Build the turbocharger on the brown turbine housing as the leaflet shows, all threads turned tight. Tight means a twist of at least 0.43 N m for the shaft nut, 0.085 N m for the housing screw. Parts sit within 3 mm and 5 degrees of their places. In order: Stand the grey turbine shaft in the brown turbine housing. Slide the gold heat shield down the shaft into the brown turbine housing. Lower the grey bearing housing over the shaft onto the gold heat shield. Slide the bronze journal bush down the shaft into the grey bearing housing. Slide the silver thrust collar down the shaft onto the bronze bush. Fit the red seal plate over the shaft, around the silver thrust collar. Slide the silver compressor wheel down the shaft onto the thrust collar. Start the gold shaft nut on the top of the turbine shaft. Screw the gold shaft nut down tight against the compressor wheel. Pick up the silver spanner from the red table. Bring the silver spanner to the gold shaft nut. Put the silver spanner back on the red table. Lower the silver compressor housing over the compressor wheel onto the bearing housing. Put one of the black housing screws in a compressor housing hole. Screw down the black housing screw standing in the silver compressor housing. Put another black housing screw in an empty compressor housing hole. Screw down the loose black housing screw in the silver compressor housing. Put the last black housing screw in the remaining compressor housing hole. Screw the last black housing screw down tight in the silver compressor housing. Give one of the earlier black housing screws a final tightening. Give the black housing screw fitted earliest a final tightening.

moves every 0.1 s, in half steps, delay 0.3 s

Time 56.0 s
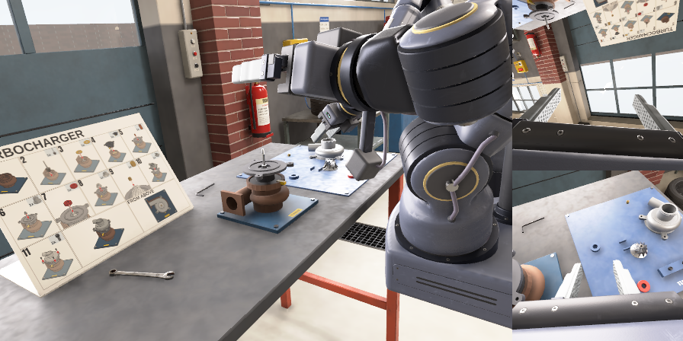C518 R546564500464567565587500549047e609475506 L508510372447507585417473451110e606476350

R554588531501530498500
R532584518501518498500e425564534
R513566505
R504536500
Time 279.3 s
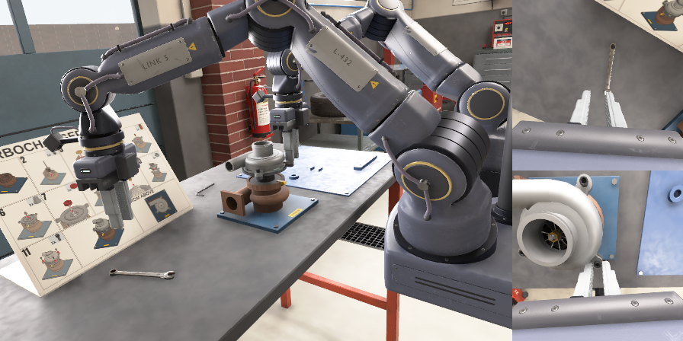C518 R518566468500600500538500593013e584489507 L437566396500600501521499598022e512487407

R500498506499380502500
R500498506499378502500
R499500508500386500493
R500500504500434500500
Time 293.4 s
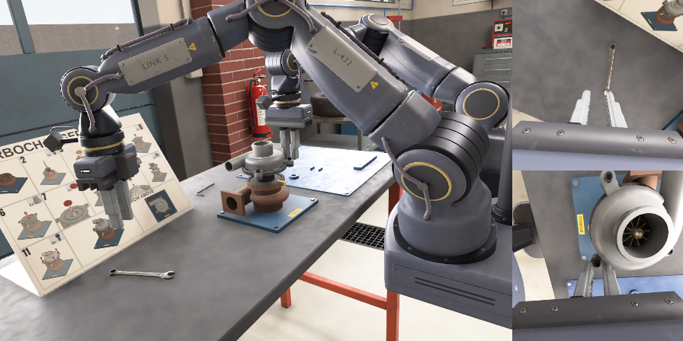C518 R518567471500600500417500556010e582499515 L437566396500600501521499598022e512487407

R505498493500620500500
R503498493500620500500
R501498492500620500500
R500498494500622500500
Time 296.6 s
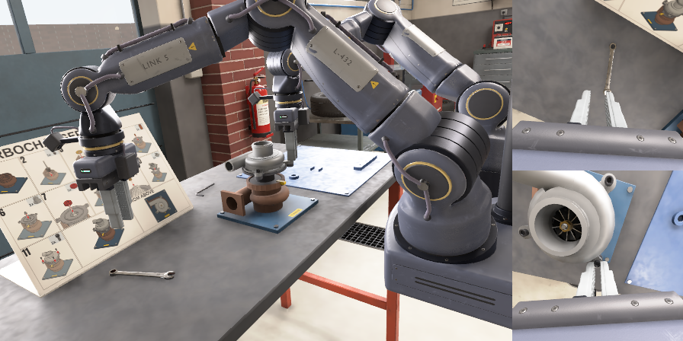C518 R518567468500600500550500587008e584488506 L437566396500600501521499598022e512487407

R506498507500406500500
R505500509500384500500
R503500508499380502500
R501500507499380502500
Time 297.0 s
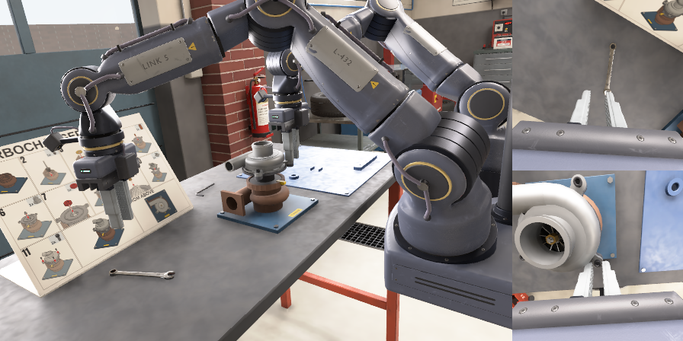C518 R518566468500600500546500589013e584489507 L437566396500600501521499598022e512487407

R501498507500380500500
R498498506500382500500
R498500506500390500493
R500500504500432500500
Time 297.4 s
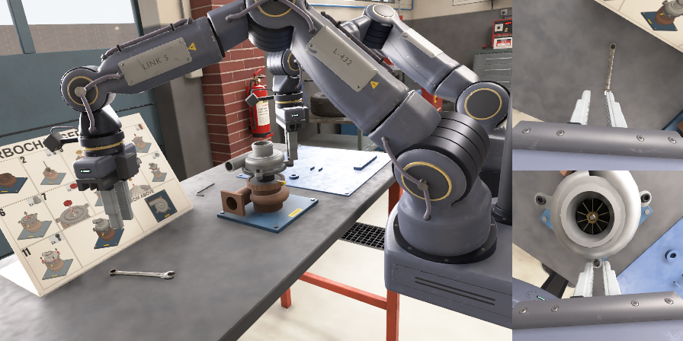C518 R518567470500600500464500593013e583495512 L437566396500600501521499598022e512487407

R502498501500486500500
R505498498499550502500e502492494
R507498494499594502500
R506498492500616500500
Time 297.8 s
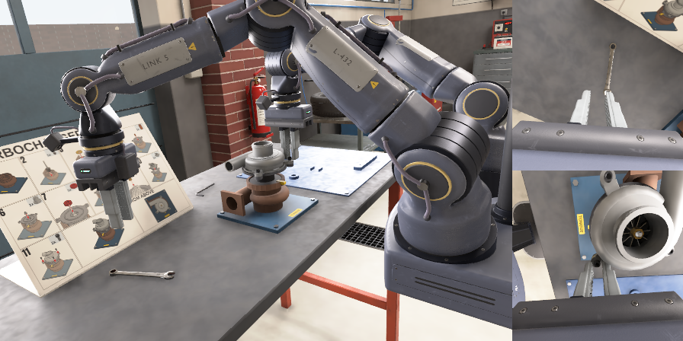C518 R518567471501600500417501556009e582499515 L437566396500600501521499598022e512487407

R506498492500622500500
R503498493500620500500
R501496492500620500500
R499496493500620500500
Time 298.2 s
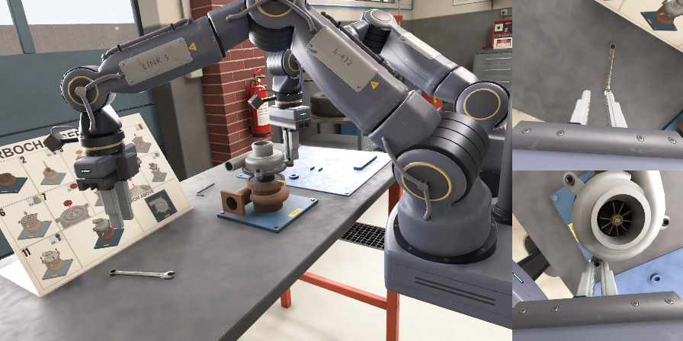C518 R519567470500600500468500595008e584493511 L437566396500600501521499598022e512487407

R499496493500612500505
R499496497500568500500
R502496501502512501500
R505498504502450501500e497516518
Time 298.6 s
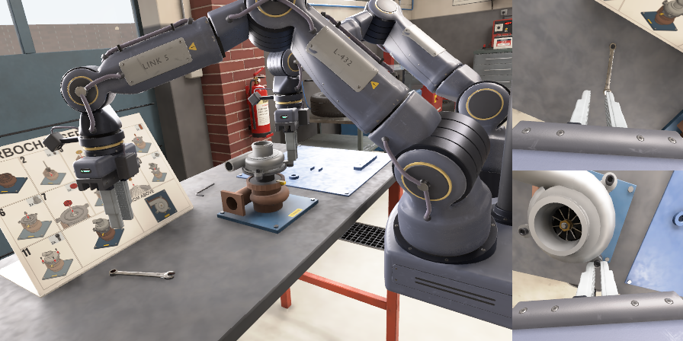C518 R518567468500600500549500587008e585488505 L437566396500600501521499598022e512487407

R507500505500406500500
R505500509500386500500
R503500508500380500500
R503500508500380500500
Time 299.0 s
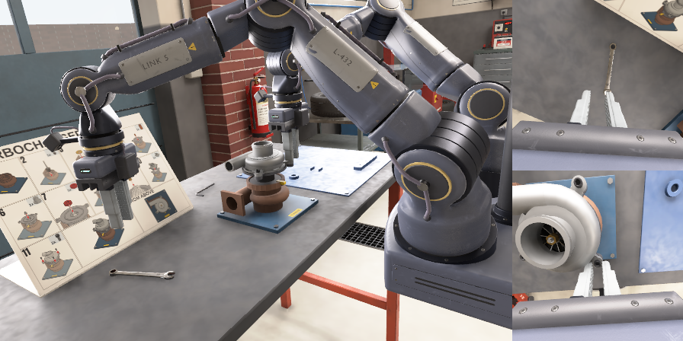C518 R518566468500600500546500589013e584490507 L437566396500600501521499598022e512487407

R501500507500380500500
R500498506500380500500
R498498506500386500500
R498498504500428500500
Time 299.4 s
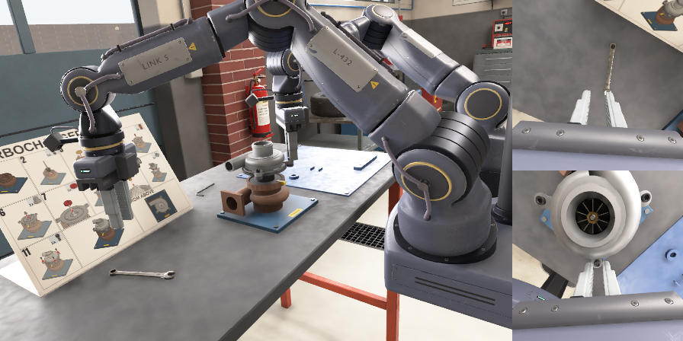C518 R518567470500600500465500594013e583495513 L437566396500600501521499598022e512487407

R502500501499470502500
hold
R504498502500500500500
R502498501
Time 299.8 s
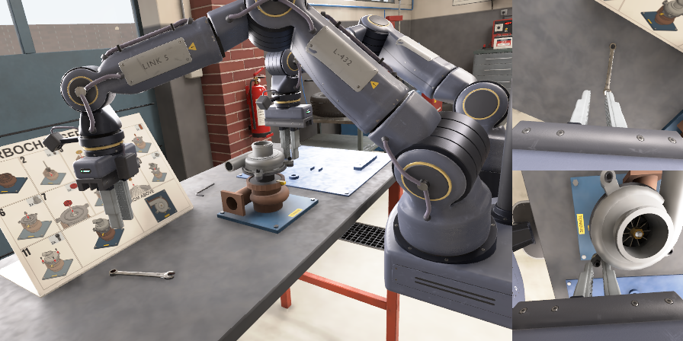C518 R518566471500600500416500554013e582499515 L437566396500600501521499598022e512487407

hold
hold
hold
R503498499500506500493
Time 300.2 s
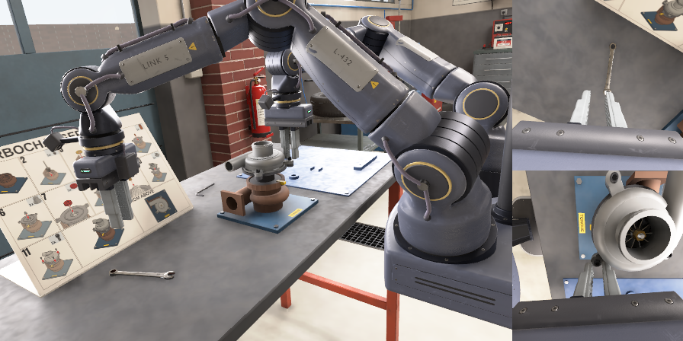C518 R518567471500600500416500553013e582499515 L437566396500600501521499598022e512487407

R504498500500518500500
R505498498500556500500
R506498496500594500500
R507498494500616500500e505476483
R505498493500620500500
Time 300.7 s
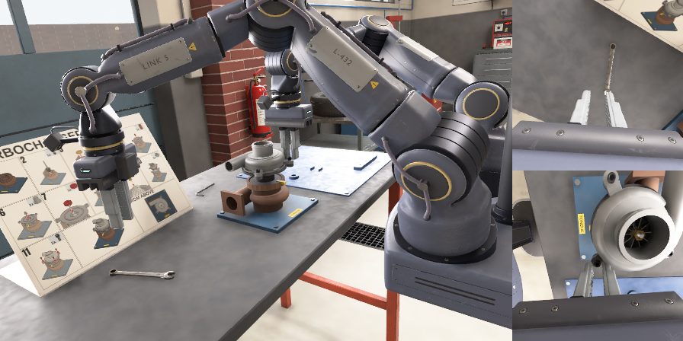C518 R518567471500600500421500561009e582498514 L437566396500600501521499598022e512487407

R503498493500622500500
R501498492500622500500
R500498494502620501500
R499498493502612501505
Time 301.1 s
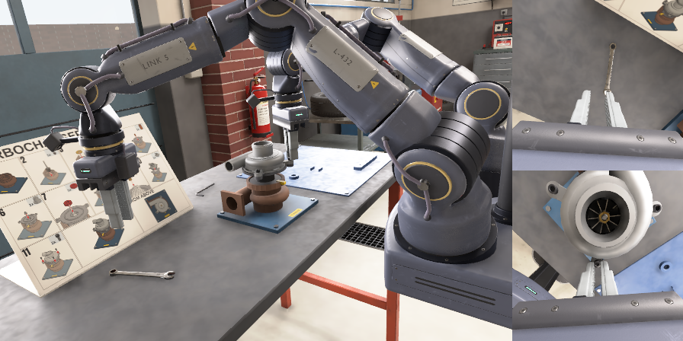C518 R519567469500600500488500599009e584492510 L437566396500600501521499598022e512487407

R500498496500566500500
R503498499500512500500
R505498504500450500500
R506500507499406502500
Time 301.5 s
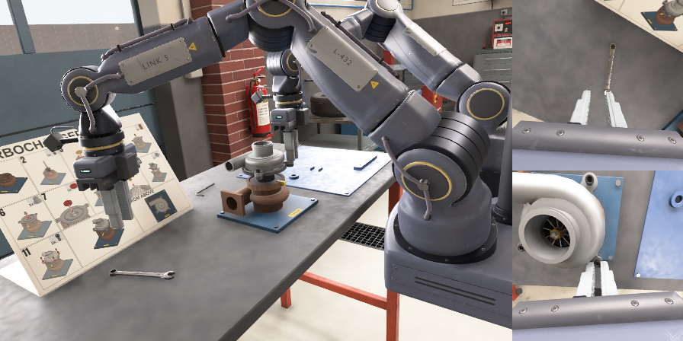C518 R518567468500600500563500578008e584487505 L437566396500600501521499598022e512487407

R505500509499382502500
R504500506500380500500
R501498507500380500500
R501498507500378500500
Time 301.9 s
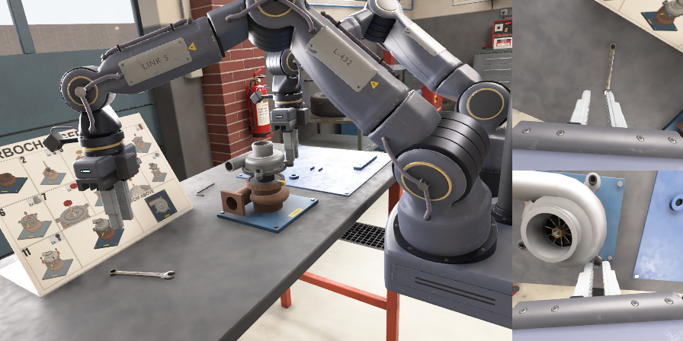C518 R518567469500600500527500596013e584491509 L437566396500600501521499598022e512487407

R499498508499380502500e489538526
R498500506500388500493
R498500504500432500500
R503498499500486500500
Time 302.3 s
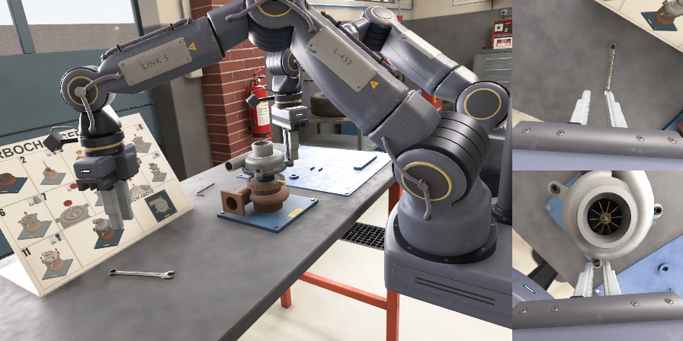C518 R518566470500600500446500584013e583497514 L437566396500600501521499598022e512487407

R507498499500550500500
R508498497500594500500
R507498494500618500500
R506498492500622500500
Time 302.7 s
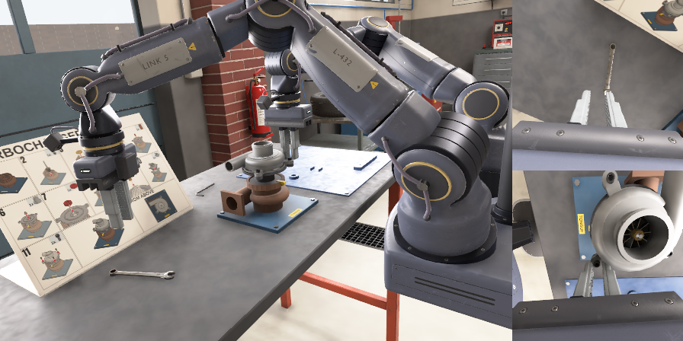C518 R518567471500600500420500560009e582499515 L437566396500600501521499598022e512487407

R505498493502620501500
R503498493500620500500
R501498492500622500500
R500498494500612500505e498482478
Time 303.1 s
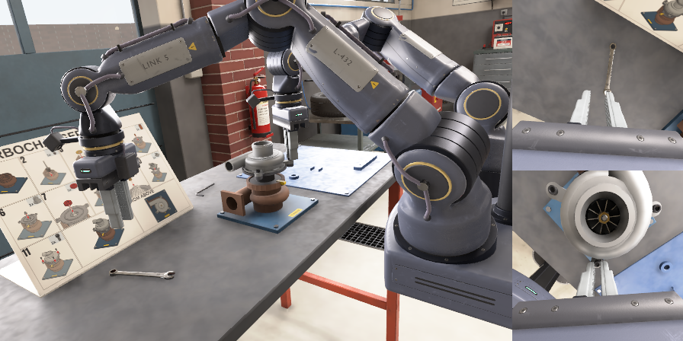C518 R518567469500600499488501599008e584492510 L437566396500600501521499598022e512487407

R502498496500570500500
R503498499500512500500
R506498502500452500500
R504498506500410500500
